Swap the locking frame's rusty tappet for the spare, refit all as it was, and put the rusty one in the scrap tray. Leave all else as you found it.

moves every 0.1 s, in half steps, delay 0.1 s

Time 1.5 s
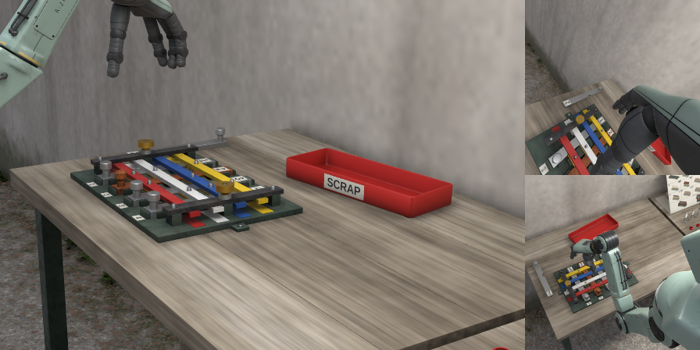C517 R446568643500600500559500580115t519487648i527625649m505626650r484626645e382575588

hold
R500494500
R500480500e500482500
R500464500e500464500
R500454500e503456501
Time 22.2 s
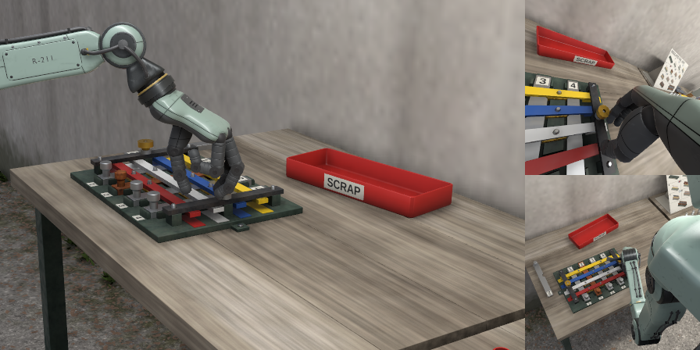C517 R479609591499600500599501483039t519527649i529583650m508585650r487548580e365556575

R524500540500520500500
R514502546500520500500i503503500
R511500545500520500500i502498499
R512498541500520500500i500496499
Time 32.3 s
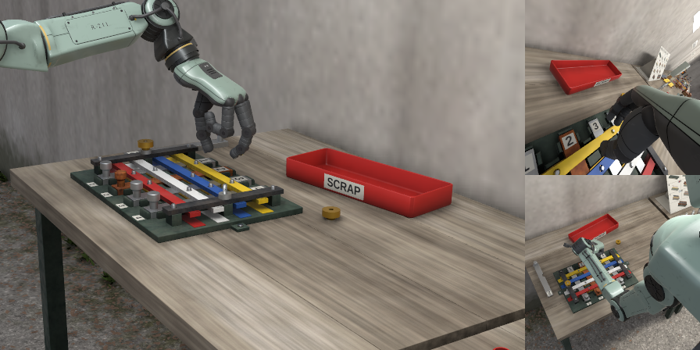C517 R479604640501600500588499453042t519525648i531586650m508586650r487549580e383550596

R415494563499518503500
R415492563499520503500
R416492565501520502500
R419494562501518502500
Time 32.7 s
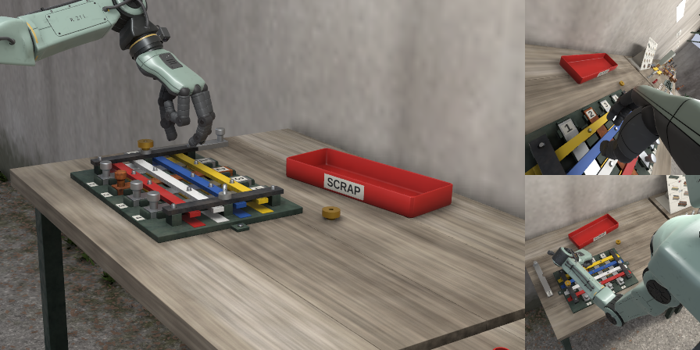C517 R460602653501600500580499440042t519525648i531586650m508586650r487549580e378549602

R424496558501516502500
R440504545501514502500
R460514529499510503500
R479516517
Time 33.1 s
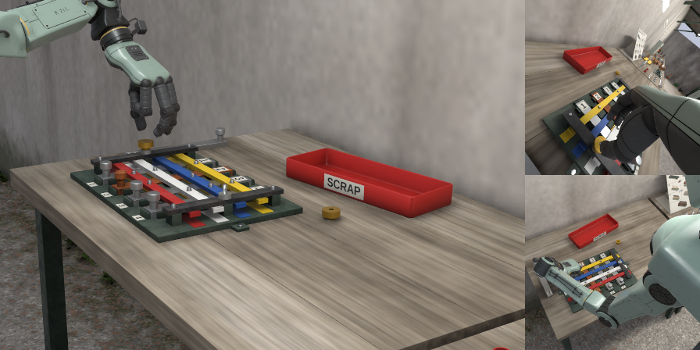C517 R445603664501600500573499431042t519525648i531586650m508586650r487549580e376548608

hold
R500502500501500502500
hold
R500500500
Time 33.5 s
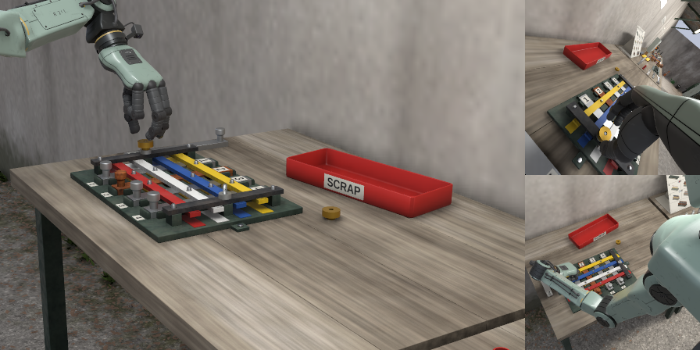C517 R444604665500600500572500430042t519525648i531586650m508586650r487549580e377548609

hold
hold
R500502500
R500512500
R503522501t500501500i500499500m500498500
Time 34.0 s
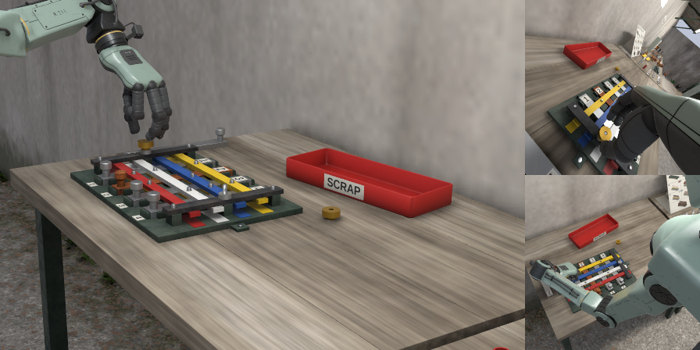C517 R444605666500600500572500431042t519525648i531586650m508586650r487549580e377547609

R503526501t500505500i500495500m500495500
R503526501503500501500t500508500i500492500m500492500
R500516500t500510500i500490500m500490500
Rt500510500i500489500m500489500
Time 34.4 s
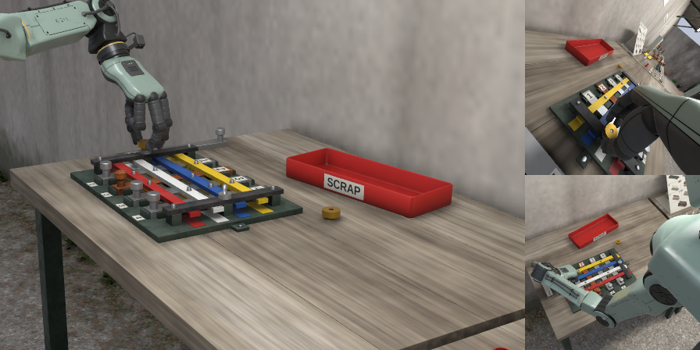C517 R444610666499600500572501431027t519532649i531578650m508578650r487549580e377547609

Rt500498500i500495500m500499500
Rt500504499i499498499m500496498
Rt501516496i498494498m499492496r500500497
Rt502526492i498489496m499487495r500500496
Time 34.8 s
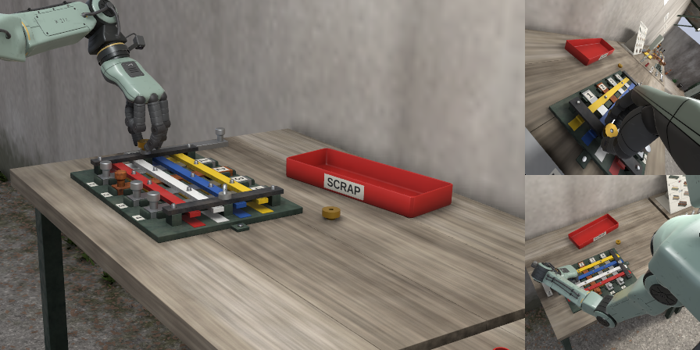C517 R444610666499600501572501431024t519533649i531575650m508577650r487549579e377547609

Rt502521494i499491497m499489496
Rt502519494m500490496r500500497
Rr500500497
Rr500500497
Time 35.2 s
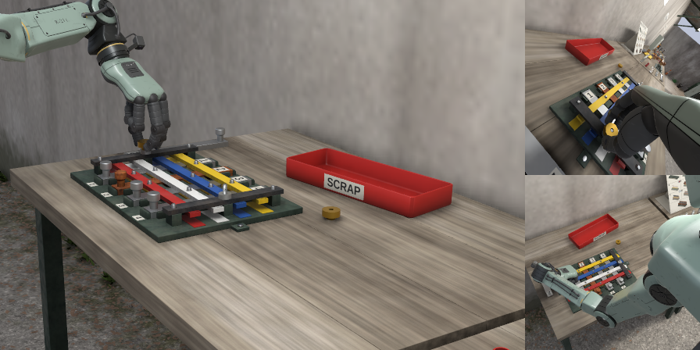C517 R444610666500600501572501431022t520534648i531575650m508577650r487549574e377547609

Rr500501497
R500500500500498500500r500501497
R500500500500480500500
R500498500500460500500r500501497
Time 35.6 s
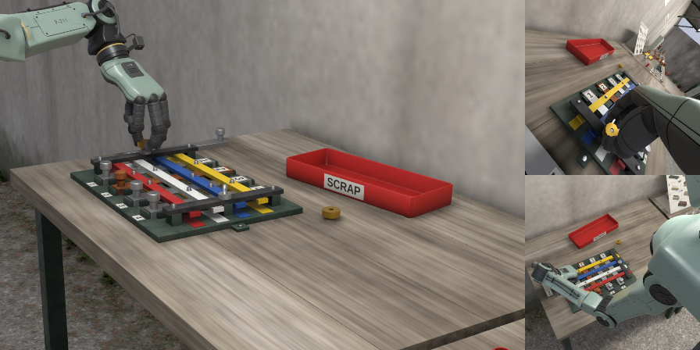C517 R444610666499600500574501433022t520534648i531575650m508577650r487550571e377547609

R500498500500442500500t501520494i498491497m499489496
R502500499502430499500t501518495i498492497m499490496r500501498
R502500499501426497500t501520494i498491497m500489496r500501499
R500500500501426497500t501525492i498489496m500488495
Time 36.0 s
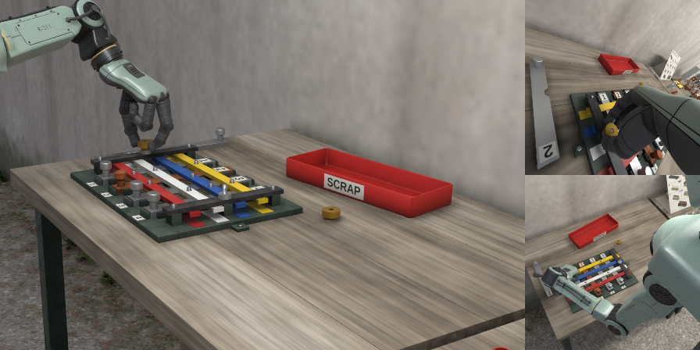C517 R444610666499600500598501480022t520534648i531575649m508576650r487551568e369553594

R502500499502430499500t501527491i498488496m500487495
R502500499502436499500
R502500499502440499500
R502500499502444499500
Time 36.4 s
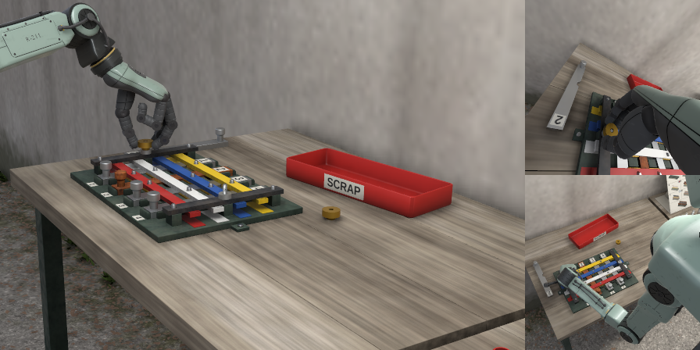C517 R444610666500600500595501530022t520534648i531574649m508576650r487551568e365555584

R502500499502446499500
R502500499502448499500
R504500499500448500500
R504500500500448500500
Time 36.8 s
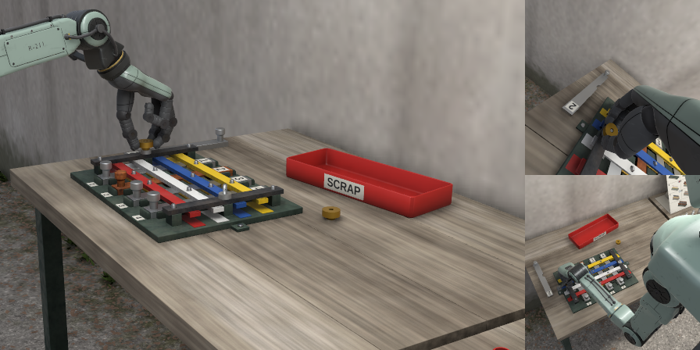C517 R444610666500600500579500562022t520534648i531575649m508576650r487551568e364555581

R504500500501448502500
R504500499503448501500
R504500500502448499500
R504500500500444500500
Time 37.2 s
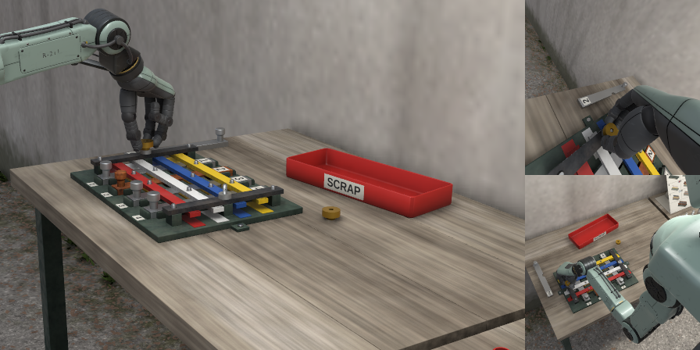C517 R444610666500600500548500588022t521534648i531575649m508576650r487551568e367555582

R504500500501440502500
R504500500501440502500
R504500500500446500500t499527491
R504500500500456500500
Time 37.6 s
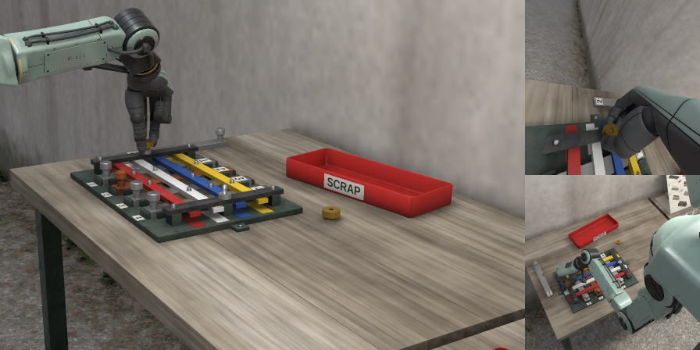C517 R444610666501600501501499600022t521534648i531575650m508576650r487551568e377553587

R504500500499474503500
hold
hold
R500500500500500500500
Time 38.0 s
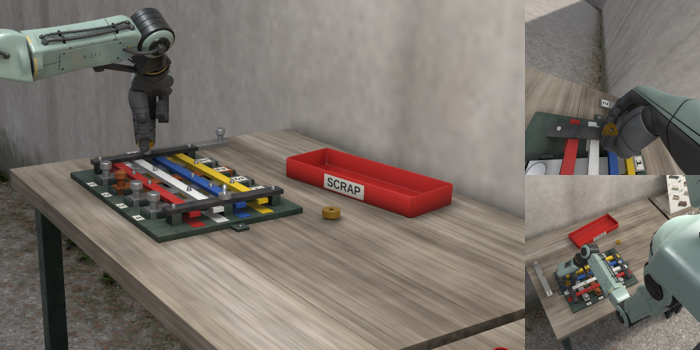C517 R444610666500600500489500599022t521534648i531575650m508576650r487551568e380552589

hold
hold
hold
R500500500500500500500
hold
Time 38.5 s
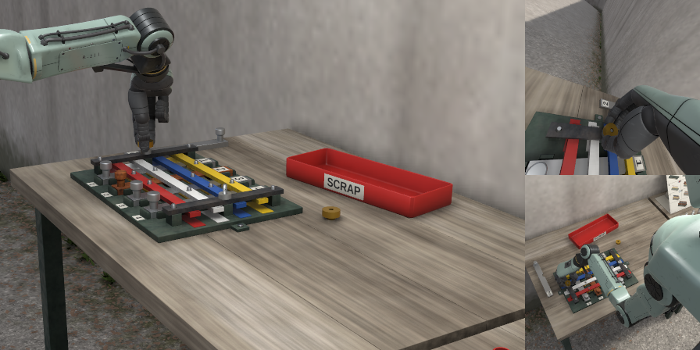C517 R443610666500600500489500599022t520534648i531575649m508576650r487551568e380552589

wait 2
Rt499524492i498489497m499488495
Rt499511497i499495499m500494498
Rt501500500i500501500m501500500
Rt500499500m500501500
hold
Rt499500500i500501500m500501500
Rt500499500i500502500m500502500
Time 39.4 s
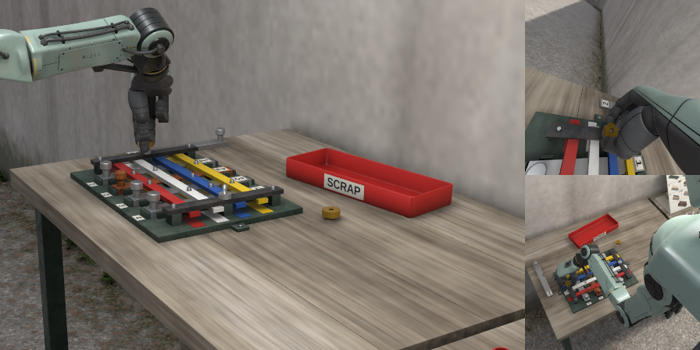C517 R443610666500600500489500599027t520532649i531577650m508578651r487551568e380552589

Rt500495500i500506500m500507500r500499502
Rt500492500i500508500m500509499r500498506
Rt500495500m500506499r500499506
Rt500499500m500502500r500499507
Rm500499500r500499506
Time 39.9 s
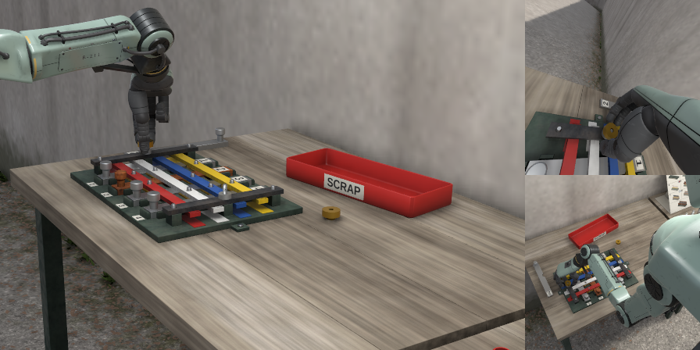C517 R444610666500600500489500599041t520525649i531585650m508587650r487550574e380552589

hold
R503498490500502500500
R505496479500504500500r500500501
R492498480500506500500
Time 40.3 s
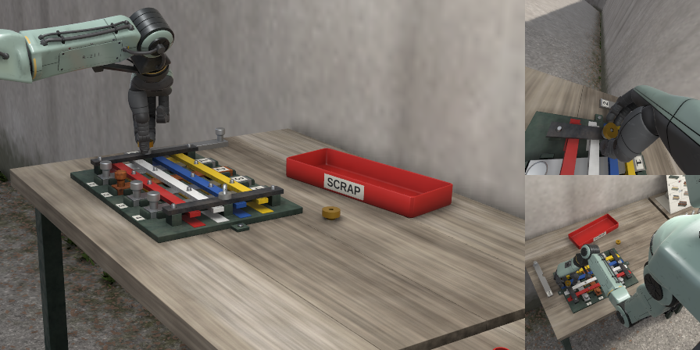C517 R444610664500600500490500600040t520526649i531585650m508586650r487549579e379552588

R475498491500508500500
R463500489499512503500
R462500480499514503500m500494499
R472502472500516500500m500492498
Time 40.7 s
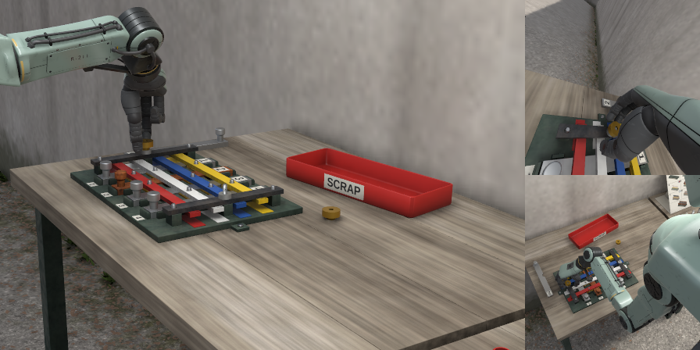C517 R439610662499600500498500600044t520526649i531586650m509592651r487549579e372554583

R487502467500520500500m499490498
R502502467500522500500m499488497
R518500474499522498500m498488497
R530500484499524498500m498491498
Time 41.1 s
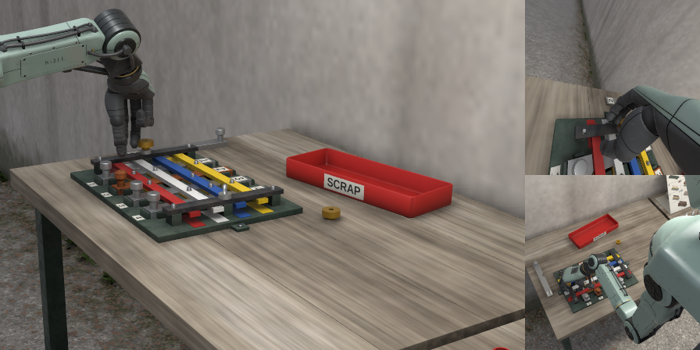C517 R436610656500600501512499599039t520526649i531586650m510584649r487549579e365555578

R533502491498524501500m498498500
R530504495498522501500m499503501
R528504493498522501500m499505502
R529504497500524500500i499504501m499505502
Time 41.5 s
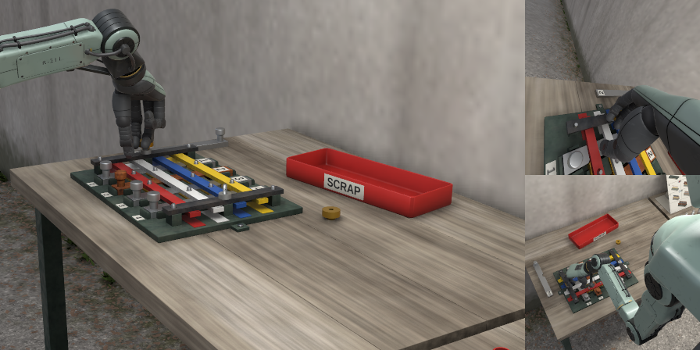C517 R442609653500600501527499596035t520526649i531581649m508580648r487549579e365555578

R530502505500524500500i499506501m500505501
R526502518497522499500i500509502
R515502528497522499500i500510501m501502500
R501502534500522500500i501511501
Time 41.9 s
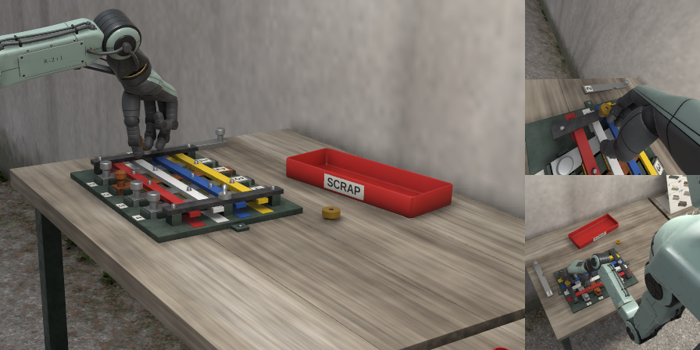C517 R447609654500600500543500590037t520526649i529581649m507585649r487549579e366555579

R489502539500520500500i501510501
R475500536500520500500i502506501
R466500528499520498500i502501501
R465500527499520498500i501498500
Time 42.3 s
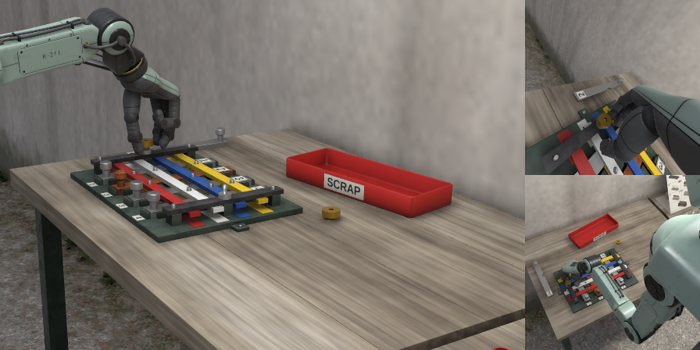C517 R444610662499600500557500582043t520526649i531592651m508585649r487549579e364556580

R467500526502520499500i500496499
R463500521503520501500i499495499m501498500
R460500514501520502500
R461500500498520501500m500493499
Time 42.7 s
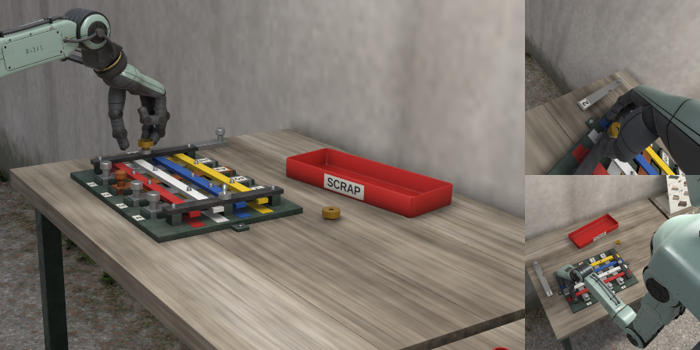C517 R438609666500600501568499573044t520526649i531588650m508591651r487549579e362556578

R467502487500520500500i500499500m500492498
R480502476500520500500m499490498
R492502469498522501500m499490498
R505500470499522503500
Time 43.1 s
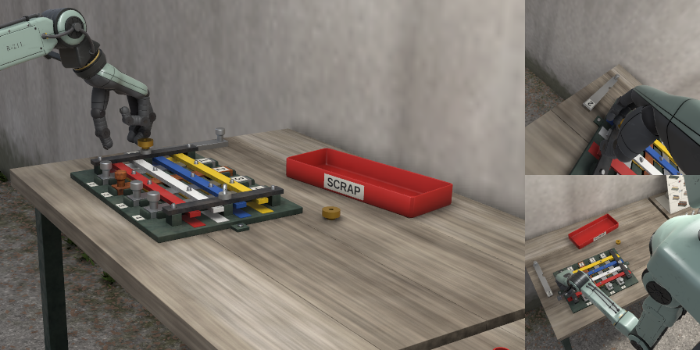C517 R431609665500600501580499561040t520526649i531586650m510585650r487549579e357556574

R516504470499522503500
R519504473498524501500m498502500
R513506473498522501500m498505501
R517506478498522501500m499505501
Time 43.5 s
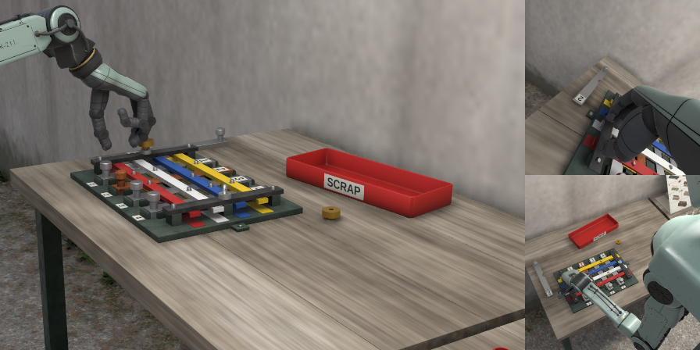C517 R433609659500600501588499547035t520526649i531581649m508580648r487549579e356556572

R525504482498522501500i500506501m501504501
R531504492498522501500i500509502m501503501
R533504506498522501500i500510502
R528502523498522501500i501513502
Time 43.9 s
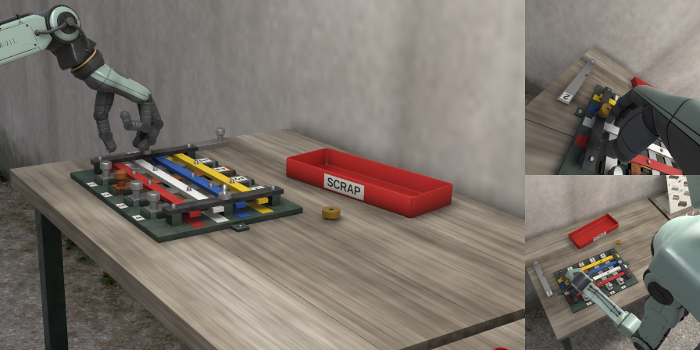C517 R438609655500600501595500532036t520526649i529578648m508585650r487549579e358556575

R521502537500522500500i502513502
R509500546500520500500i503510501
R497500546500520500500
R493500543500520500500i501499500
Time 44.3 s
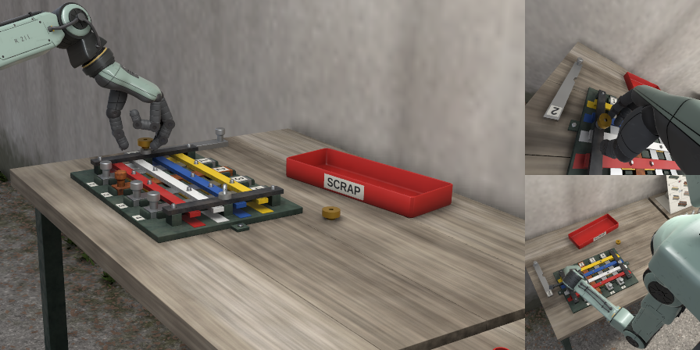C517 R441609663500600500599500516043t520527649i531593651m508585650r487549579e364555584

R496498540501520502500i499494500
R490498540501520502500i499493499
R480502538498520501500m501495499
R472502528498520501500m501493498
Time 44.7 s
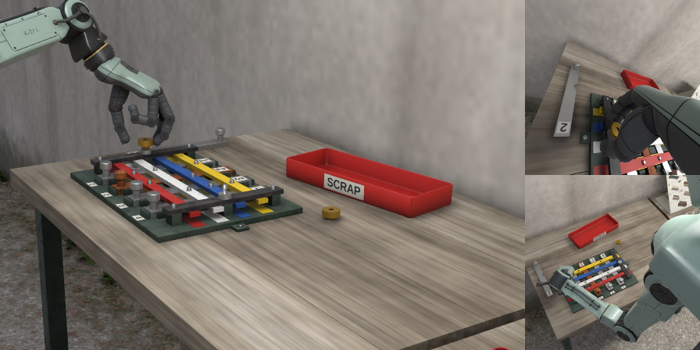C517 R440609671500600501600500499044t520526649i531587650m508592651r487549579e367554593

R469500514501520502500m500491498
R471500497501520502500m499491498
R476500484500520500500m499493498
R483502474498522501500
